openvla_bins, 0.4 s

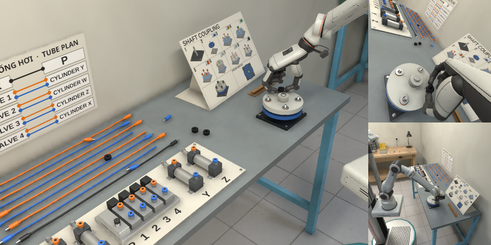R 377 -119 1585, 4 83 56, -100 -1 8, 15, tips 22 40 154, 30 89 156, 9 63 99, -14 59 88, -31 59 79. Base. Camera 880, -4 -83 -56

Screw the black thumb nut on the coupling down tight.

128 128 128 128 128 128 0 126 136 127 131 120 126 128 128 128 128 128 128 128 128 128 128 128 128
